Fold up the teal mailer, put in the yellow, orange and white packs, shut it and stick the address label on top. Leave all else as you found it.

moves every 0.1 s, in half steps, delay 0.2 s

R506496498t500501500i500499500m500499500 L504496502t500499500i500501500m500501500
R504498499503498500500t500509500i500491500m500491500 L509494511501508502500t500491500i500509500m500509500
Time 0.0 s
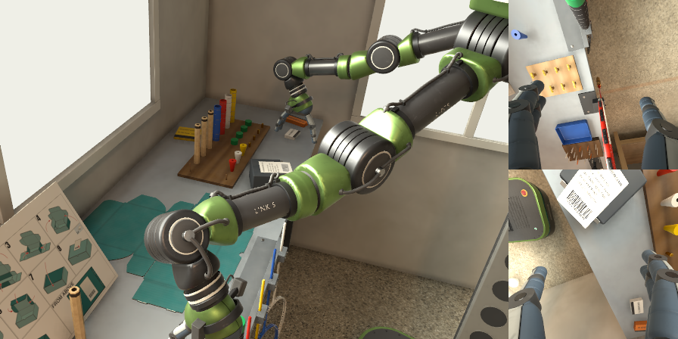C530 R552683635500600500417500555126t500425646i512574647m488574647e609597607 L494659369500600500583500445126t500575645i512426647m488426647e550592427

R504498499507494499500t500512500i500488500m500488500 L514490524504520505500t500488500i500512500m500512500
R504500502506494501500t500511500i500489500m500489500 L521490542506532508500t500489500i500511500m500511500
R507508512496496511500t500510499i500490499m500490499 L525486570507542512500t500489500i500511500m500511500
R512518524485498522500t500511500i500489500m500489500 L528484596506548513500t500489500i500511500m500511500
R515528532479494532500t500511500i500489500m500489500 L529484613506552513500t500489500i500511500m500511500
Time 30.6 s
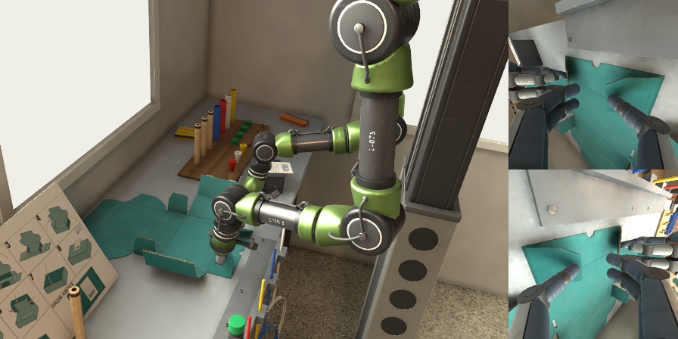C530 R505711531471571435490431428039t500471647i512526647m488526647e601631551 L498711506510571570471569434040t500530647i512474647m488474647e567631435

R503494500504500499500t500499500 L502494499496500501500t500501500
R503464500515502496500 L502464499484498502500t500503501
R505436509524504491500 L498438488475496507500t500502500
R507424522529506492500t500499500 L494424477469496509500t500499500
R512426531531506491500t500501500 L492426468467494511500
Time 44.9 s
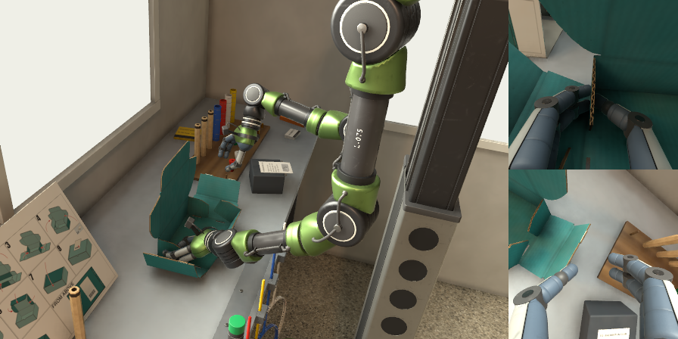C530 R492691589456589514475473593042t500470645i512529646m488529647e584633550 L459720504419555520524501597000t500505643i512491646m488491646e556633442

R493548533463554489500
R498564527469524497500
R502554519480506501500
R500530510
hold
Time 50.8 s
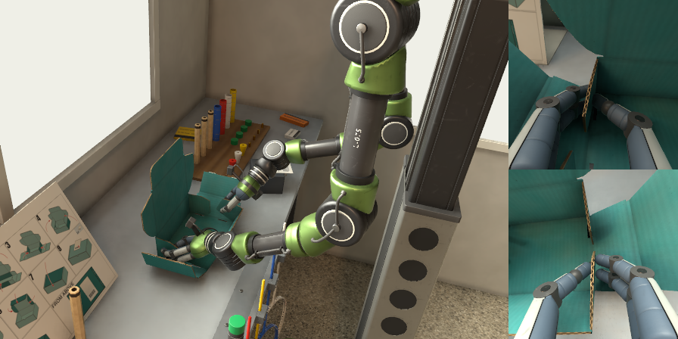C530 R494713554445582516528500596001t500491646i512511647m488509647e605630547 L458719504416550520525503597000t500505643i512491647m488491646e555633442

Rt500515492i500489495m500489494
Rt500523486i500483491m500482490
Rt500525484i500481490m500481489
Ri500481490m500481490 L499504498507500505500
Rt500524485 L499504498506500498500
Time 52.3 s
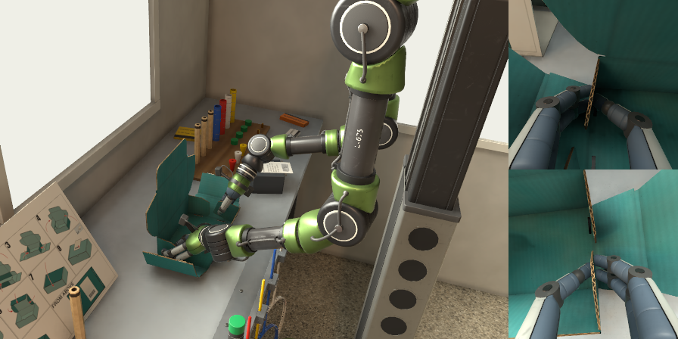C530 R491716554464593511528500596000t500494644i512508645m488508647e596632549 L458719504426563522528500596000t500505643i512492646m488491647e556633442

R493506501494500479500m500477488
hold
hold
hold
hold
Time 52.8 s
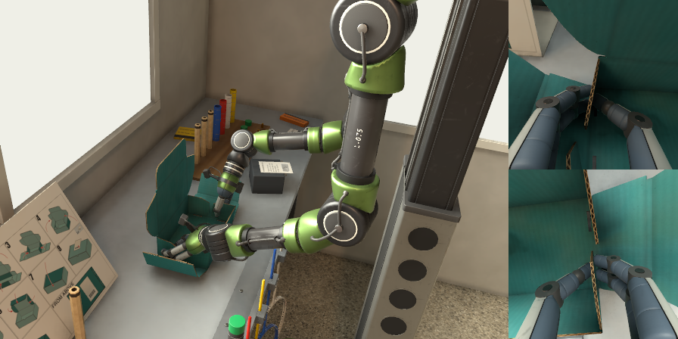C530 R489718554480598506528500596000t500494644i512508645m488508647e584633551 L458719504426563522528501596000t500505643i512492646m488491647e556633442

R499504498498500494500
R496506498496500488500
R494508499495500484500
R494508499495502484500
R496506501497502487500
Li500517492m500523488
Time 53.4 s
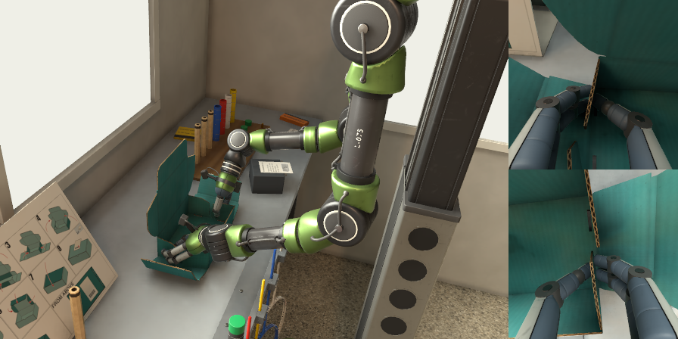C530 R488718554486599504527500596000t500494644i512507645m488509647e579633552 L458719504426563522528501596000t500505643i512492646m488490647e556633442

hold
hold
R506496498504500515500
R512490496507500531500t500522487i500484493m500476487
R518484493510500541500
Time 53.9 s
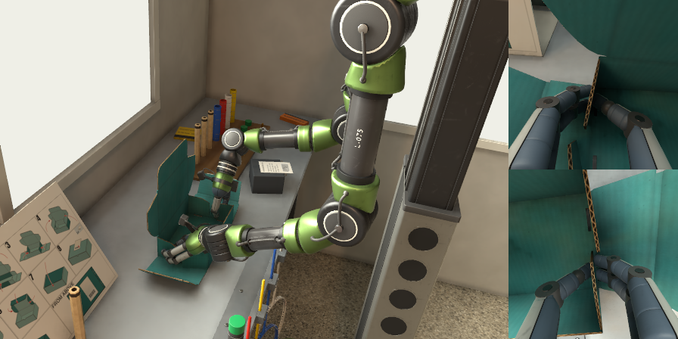C530 R488719554490599503528499596000t500494644i512507645m488509647e577633552 L458719504426563522528501596000t500505643i512492646m488490647e556633442

R521484494511500543500
R515488496509500531500
hold
hold
Lm500524487
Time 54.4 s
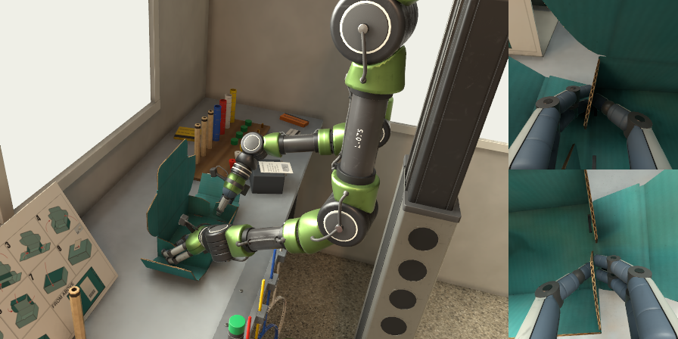C530 R490716553465593510528500596000t500494644i512508645m488508647e594632549 L458719504426563522528501596000t500505643i512492646m488490647e556633442

hold
hold
L500504497499504496500
L499504496499512493500
L499504493499516493500
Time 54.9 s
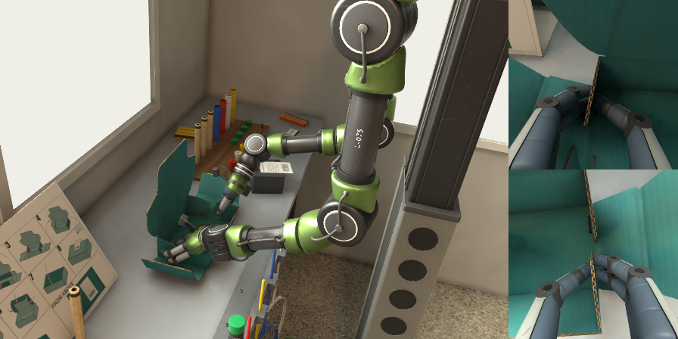C530 R490716554464593510528500596000t500494644i512508645m488508647e594632549 L458719504426563522528501596000t500505643i512492646m488490647e556633442

L499506493499518496500
L501506492501514504500
L502508493504508512500i500516493
L505508496506502513500
L504508499507498512500
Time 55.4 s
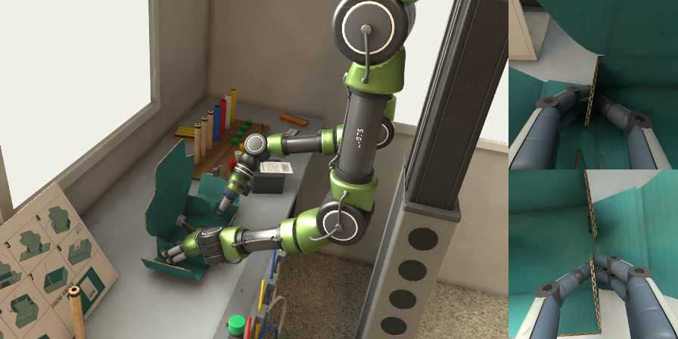C530 R490716554464593510528500596000t500494644i512508645m488508647e594632549 L457719503428563530539501592000t500505643i512492646m488491647e555633444

L506510501505492509500
L508510504505486509500i500520489m500521489
Rm500475486 L511510507502482509500
L511512507502482509500
L513512507505484506500
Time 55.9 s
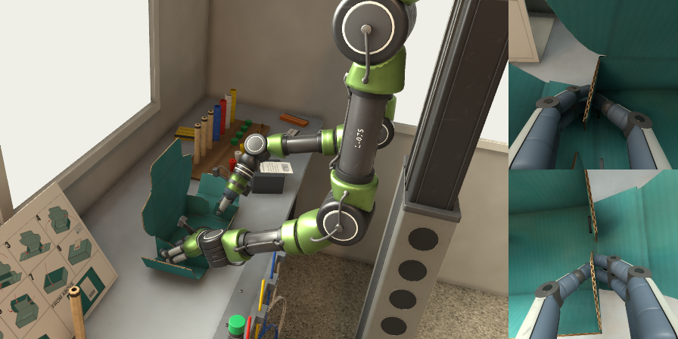C530 R490716553464593510527500596000t500494644i512508645m488508647e594632549 L457718504425560527534501594000t500505643i512492647m488491646e556633443

L514514504505488506500
L514516502504492505500
L514516499504494505500
L513516497
hold
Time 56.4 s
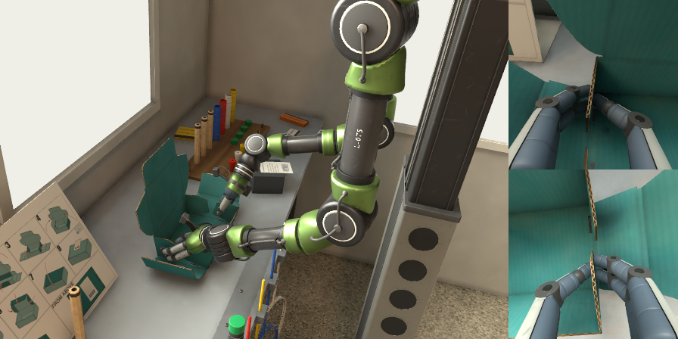C530 R490716553464593510527500596000t500494644i512508645m488508647e594632549 L457718505422559521528502596000t500505643i512491647m488491646e556633442

R499498498
hold
L512516496506498501500
L512516496503500495500
R497502500498502497500 L512514496502500493500
R493504501496502488500 L509512495502500493500
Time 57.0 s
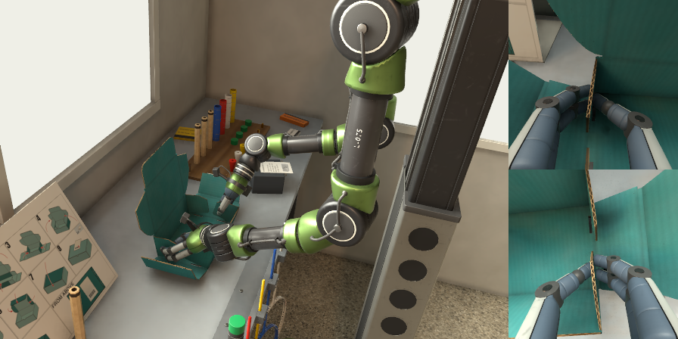C530 R490716553464593510528500596000t500494644i512508645m488508647e594632549 L457718505422560521527502596000t500505643i512491647m488491646e556633442

R488508502491500476500
R484514502491500466500t500521488i500485493m500474485 L503506498502502503500
R485514504490500465500
R488512504491500469500
R491508502493502478500
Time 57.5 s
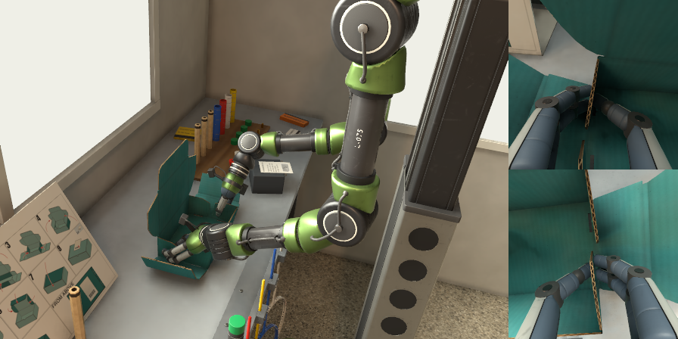C530 R489717554474596507528500596000t500494644i512507645m488508647e587633550 L458719505426564521527501596000t500505643i512492646m488491647e556633442

Li500519491
hold
hold
R502502499500500500500
hold
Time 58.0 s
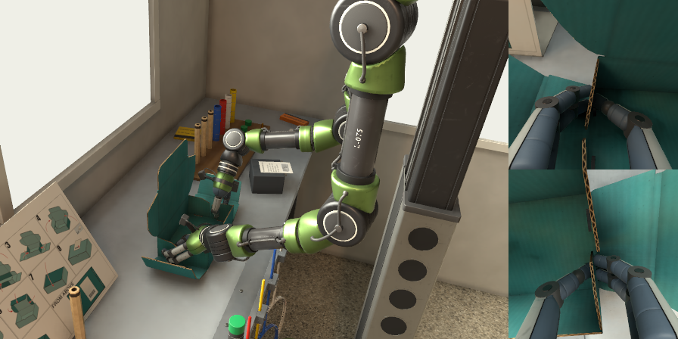C530 R488719554489599503528500596000t500494644i512507645m488508647e578633552 L458719505425563521528501596000t500505643i512492646m488491647e556633442

hold
L503506500502500503500
L503508500505500509500
L503508500504500512500
L502508499504500512500
L502508499502500509500
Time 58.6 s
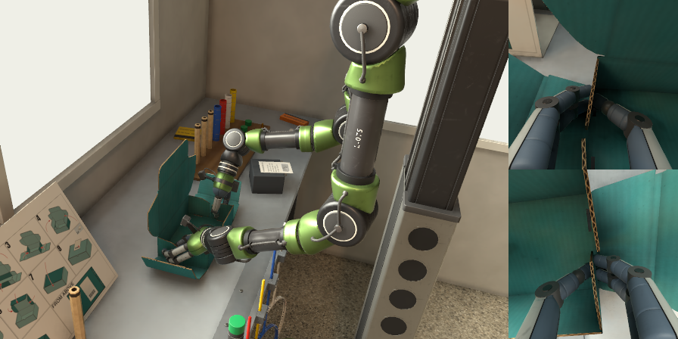C530 R488719554489599503528500596000t500494644i512507645m488508647e578633552 L458719505423560522528500596000t500505643i512492646m488491647e556633442

hold
hold
hold
hold
R499498498t500511495i500492497m500486493 L500508497503500508500
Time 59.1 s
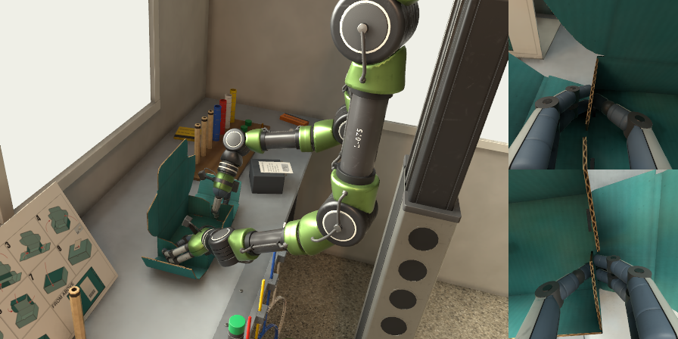C530 R488719554489599503528500596000t500494644i512507645m488508647e578633552 L458719505421558522528501596000t500505643i512492646m488491646e556633442

R499494498t500499500i500499500m500499500 L500506497
R499482498t500499500i500501500m500501500
R500468500t500498500i500503500m500502500 L499506498503500510500
R500444500t500497499i500504499m500503499
R500422500t500491499i500509500m500508499
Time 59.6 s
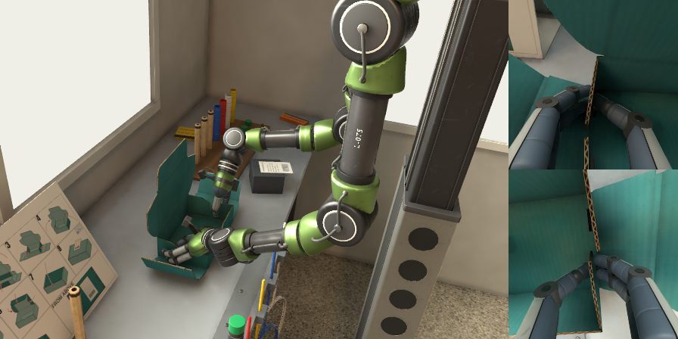C530 R488716554489599503528500596002t500491645i512509646m488511647e579633552 L458719505421557522527500596000t500505643i512491646m488491646e556633442

R500408500t500483500i500517501m500516499
R502406509500500500500t500481501i500517501m500517500
R503414552502500506500
R507430602507500512500m500506500
R511452642510500515500
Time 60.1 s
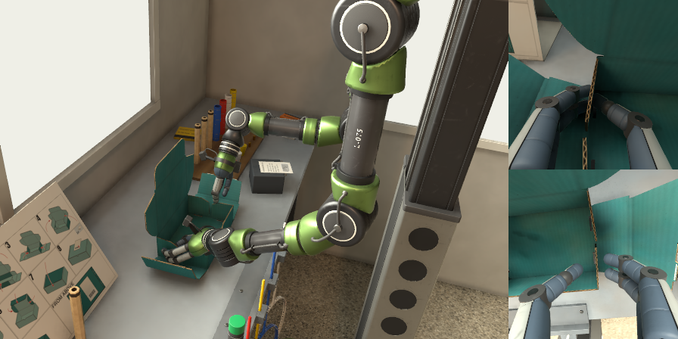C530 R488700555488599503528500596034t500474645i512525646m488525646e582633551 L458719505420556522528502596000t500505643i512492646m488491646e556633442

R515474660510500515500
R517498666510500515500
R516522658508500514500
R514552620499498511500
R509570572489494509500
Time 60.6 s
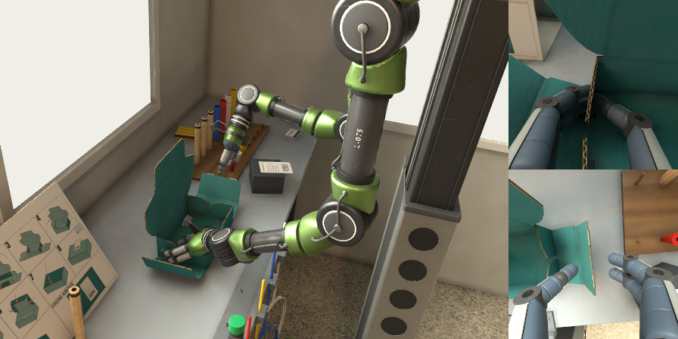C530 R491693589476597509528498596042t500470645i512529646m488529646e580633552 L458719505420556522528502596000t500505643i512491646m488491646e556633442

R505558532487496506500
R502530512
hold
hold
hold
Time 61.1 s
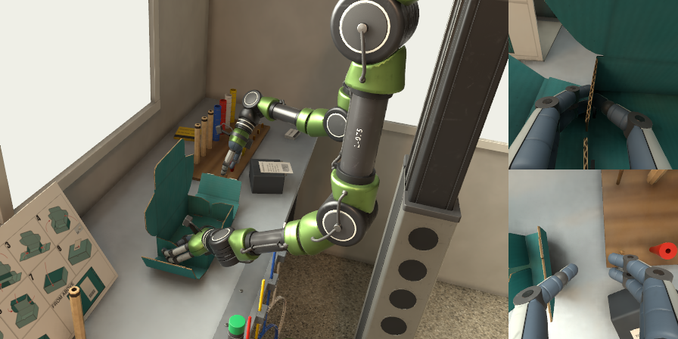C530 R492703598472596502526506596042t500470645i512529646m488529646e575633557 L458719505420556522528501596000t500505643i512491646m488491646e556633442

R491526492491496502500
R486548483483492504500
R482548468477492506500
R482526455478492507500
R482498448482494507500
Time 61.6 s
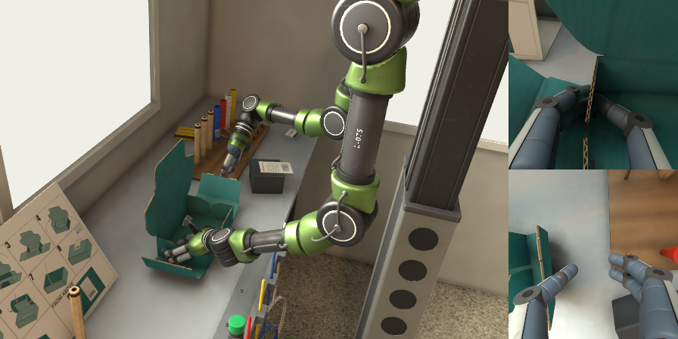C530 R490708595470595494523514596042t500470645i512529646m488529646e572633560 L458719505420556522527501596000t500505643i512491646m488491646e556633442

R483480447485496504500
R484468451492498506500
R484464454492496509500
R481474444483494511500
R476486432472490512500
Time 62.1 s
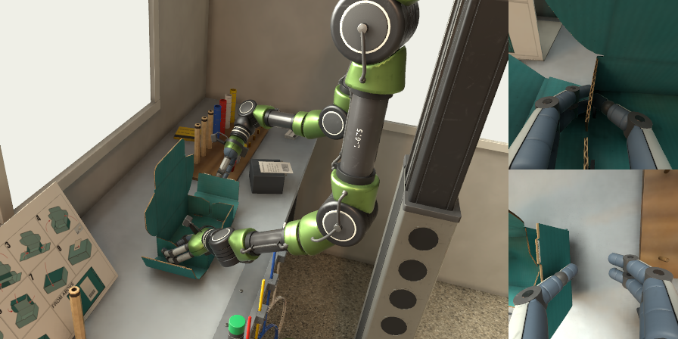C530 R487705585466592483519524595042t500470645i512529646m488529646e573633558 L458719505420556522527501596000t500505643i512492646m488491646e556633442

R475502427463488511500
R478508433463488511500
R483512434473490511500
R489514435486494511500
R487510439502500512500
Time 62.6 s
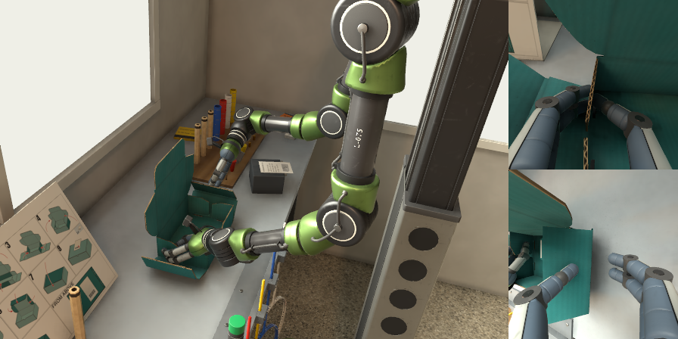C530 R482704570460583460508546588041t500471645i512529646m488529646e569632560 L458719505420556522527501596000t500505643i512491646m488491646e556633442

R484506444513502513500t500498500
R481504454516504513500
R479506461517506515500
R478508466517506512500t500499501
R479512468520508509500t500500501
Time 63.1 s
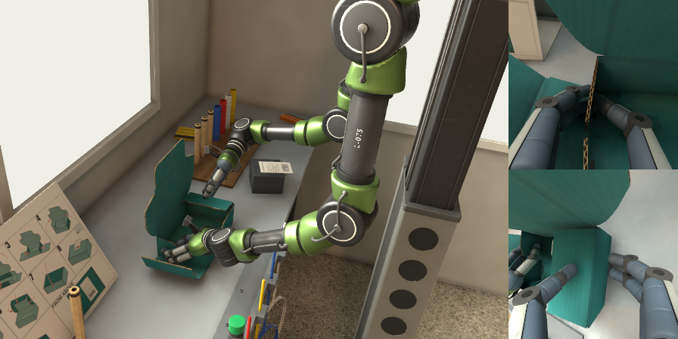C530 R479705560454581465505543590043t500469645i512529646m488529646e573633556 L458719505420556522527501596000t500505643i512492646m488491646e556633442

R480516475531514506500
R481518482538520506500
R488514492531518503500t500501500
hold
Ri500499501
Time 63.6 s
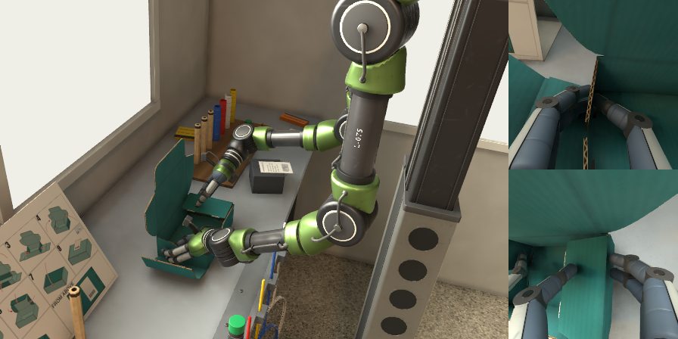C530 R475708555446583489513522597045t500469646i512530646m488530646e582633551 L458719505420556522527501596000t500505643i512491646m488491646e556633443

Rt500502500
hold
Ri500498500m500498500
R496510498508504504500t500506499i500499499m500500501
R493522498520510509500
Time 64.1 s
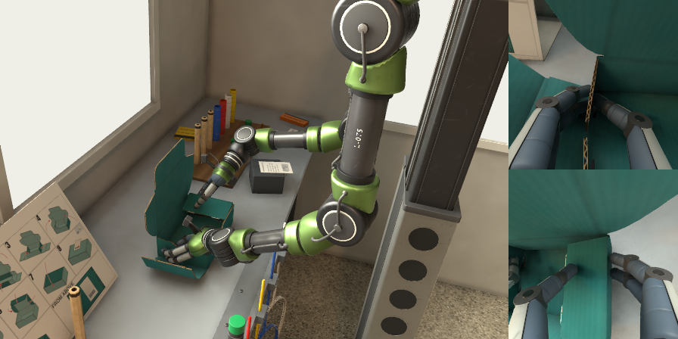C530 R474708555445583492515519597044t500469646i512530647m488530646e583633551 L458719505420556522527501596000t500505643i512492646m488491646e556633442

R493528498527514517500t500506500
R498526501523510525500t500504499i500494499m500494498
R501520504514506530500m500493498
R503518508509500531500t500503499i500492499m500492498
R503516508507500528500t500504499
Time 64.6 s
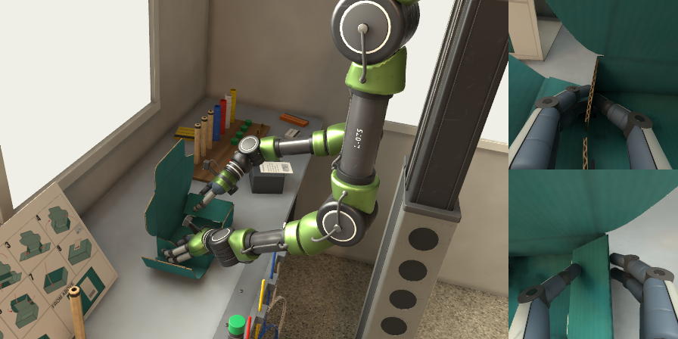C530 R473712555436577506520508598037t500475645i512529646m488529647e587633550 L458719505420556522527501596000t500505643i512492646m488491646e556633442

R502514506506498526500t500505499i500494499
R502510506505500522500t500507498i500495499m500495499
R502508506505500519500t500507498i500494499m500495499
R502508506504500515500t500507498i500493499m500494499
R502508506503502510500t500507499i500493499
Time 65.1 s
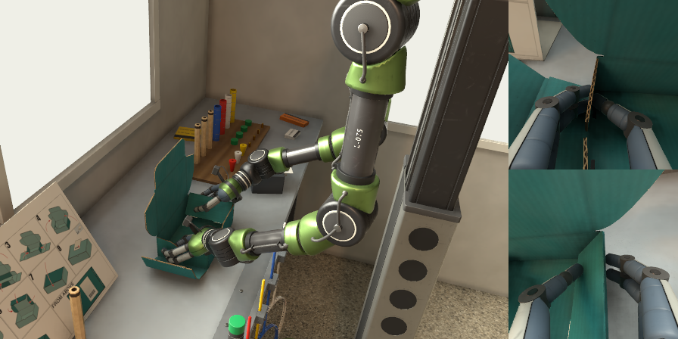C530 R474714556423563509518507598028t500478644i512524646m488524645e589633549 L458719505420556522527501596000t500505643i512492646m488491646e556633442

R499508506502502503500t500508498i500493499m500494499
R499508506503504500500t500509498i500493499m500494499
Rt500510497i500493499m500493499
Rt500511497
R500504503t500512496i500493498m500493499
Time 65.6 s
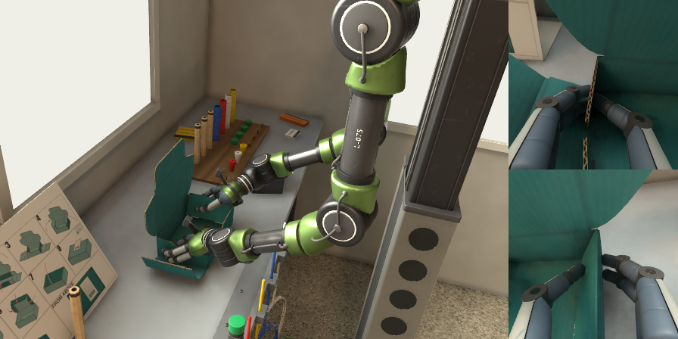C530 R474715557420558512519505598020t500481644i512518645m488518645e589633549 L458719505420556522527501596000t500505643i512492646m488491646e556633442

Rt500513495i500492497m500493498
Rt500514495i500491497m500492498
Rt500515495i500490497m500491497
Rt500515494
Rt500516494i500489497m500490497
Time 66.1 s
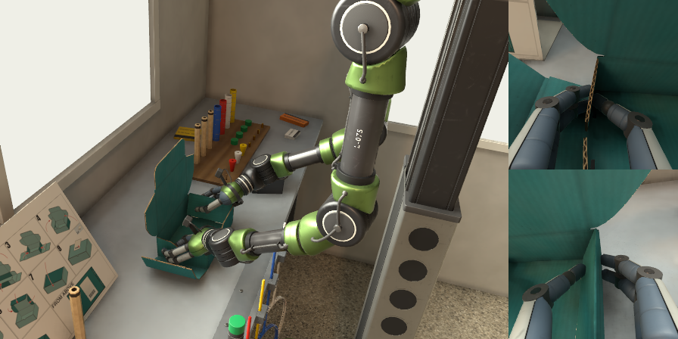C530 R474716557420558513519505598017t500483644i512517645m488517645e589633549 L458719505420557522527501596000t500505643i512492646m488491646e556633442

hold
R498508501502502499500t500518493i500488496m500489496
R497516502503506498500
R498520504503508498500t500516494i500489496m500490497
R498524504503508498500t500514495i500490497
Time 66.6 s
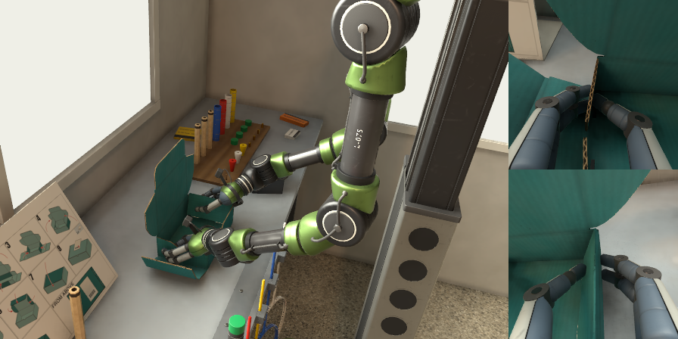C530 R474716558420558514520504598015t500484644i512516645m488516644e589633550 L458719505421557522527501596000t500505643i512492646m488491646e556633443

R499526506506508498500t500512495m500492498
R499530506506510498500i500492497
R498530504t500511496i500492498m500492498
hold
R497520502502500506500i500493498
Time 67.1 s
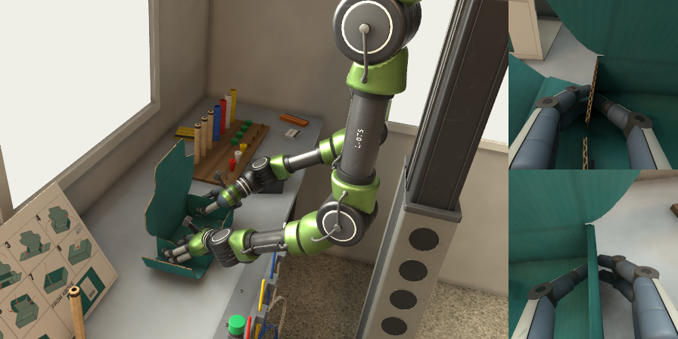C530 R474718558423561521527500596005t500491642i512513644m488513644e589633550 L458719505421556522527500596000t500505643i512492646m488491646e555633443

Rm500493498
hold
Ri500493498
hold
L502504499t500489495i500510496m500511496
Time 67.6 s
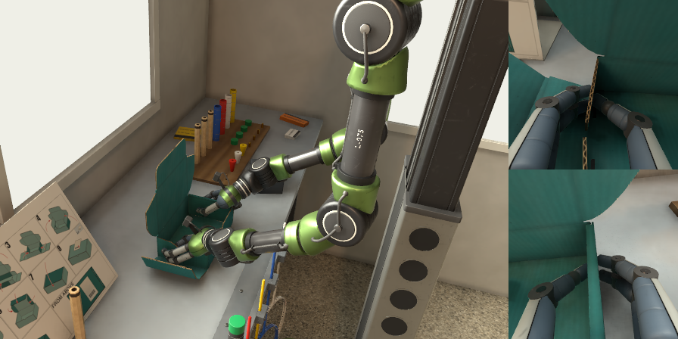C530 R474719558424561522527499596005t500490642i512512644m488512644e589633550 L458719505420556522527501596000t500505643i512492646m488491646e555633443

L502498499t500501500i500501500m500501500
L502492499t500502500i500499500m500499500
L500482500t500503500i500497500m500498500
L504464499t500503499i500496499m500496499
L512440498t500508500i500492499m500492499
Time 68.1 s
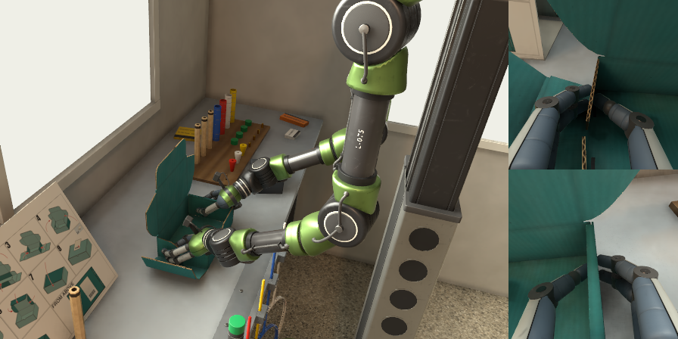C530 R474719558424561522528499596005t500490642i512512644m488512644e589633550 L458718504420556522527500596001t500508644i512490647m488489647e556633442

L517412496t500518502i500484500m500484500
L520384497t500519502i500484500m500485500
L503386472497502490500
L474416429492506468500
L452454382482504445500t500503500
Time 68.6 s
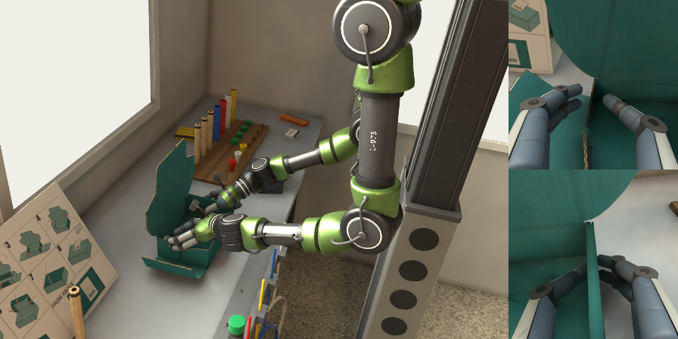C530 R474719558424561522527499596005t500490642i512512644m488512644e589633550 L462699503420555524528500596037t500527645i512474646m488473646e569631435

L451478352474500426500m500499500
L464494342468494418500
L475504343467490417500
L483526370476490432500
L487554413495498455500
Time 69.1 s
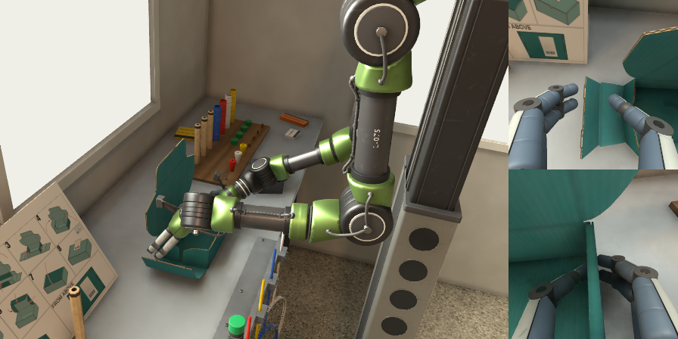C530 R474719558424561522527499596005t500490642i512512644m488512644e589633550 L456693478451586515529500596042t500530645i512471646m488471646e564632444

L491562453507502477500
L493544482
L495518497505502496500
L497506502502500499500
hold
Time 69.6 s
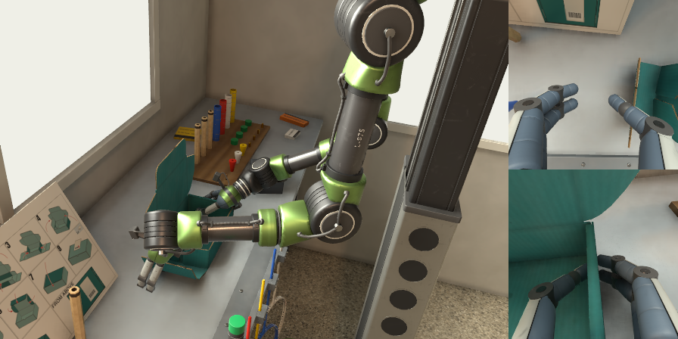C530 R474719558424561522528499596005t500490642i512512644m488512644e589633550 L455702462475596512528495596042t500530645i512471646m488471646e548633445

hold
hold
hold
L495502504
L492504506
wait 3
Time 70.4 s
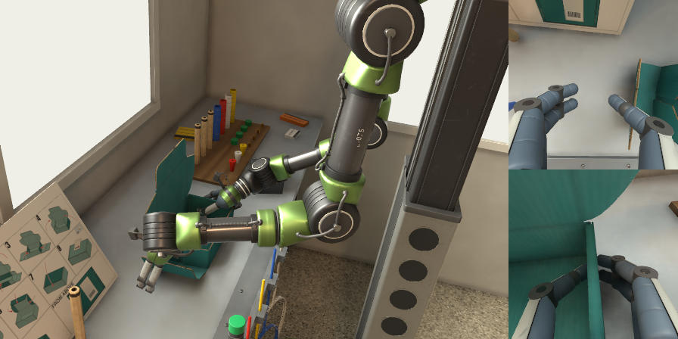C530 R474719558424561522528499596005t500490642i512512644m488512644e589633550 L454702462475596512528495596042t500530645i512471646m488471646e547633445

hold
L500528510509504498500
L503550520517506496500
L506548536522506493500
L507526548522506493500
L510498554519506495500
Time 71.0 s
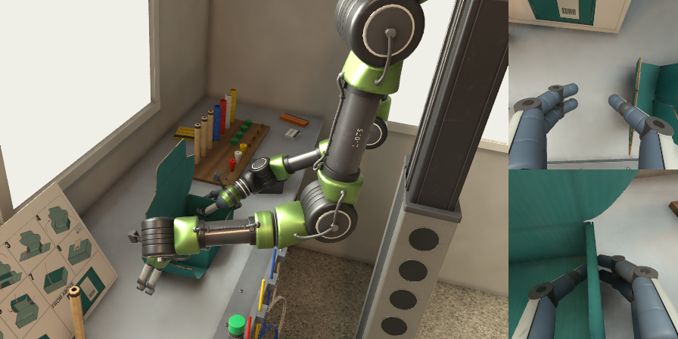C530 R474719558424561522528499596005t500490642i512512644m488512644e589633550 L455707465476595519530489595042t500530645i512471646m488471646e544633445

L512482554515504496500
L510470551511504501500
L509466549511502504500t500501501
L509474559520506502500
L512488572530510496500
